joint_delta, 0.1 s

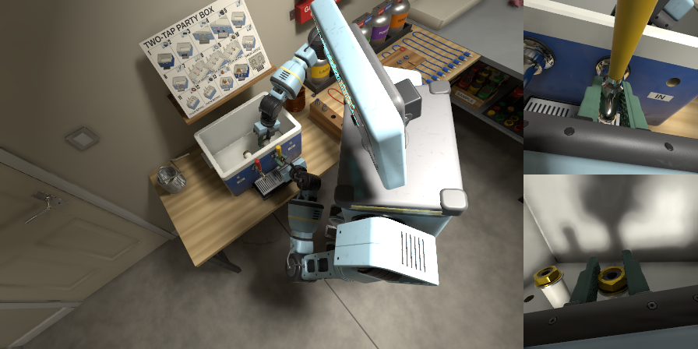R joints 113 55 -120 114 80 -49 -74, 461 -231 146, 25 24 -94, -65 -68 -34, 30. L joints 45 11 -79 117 -16 -62 -130, 363 -143 163, 69 -63 -36, -68 -73 -2, 23. Torso joints 496. Base. Camera 175 386 1079, 24 -42 -87, -96 -22 -16

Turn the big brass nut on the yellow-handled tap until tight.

R506477499485526466495471 L500500500500500500500477 B500500500
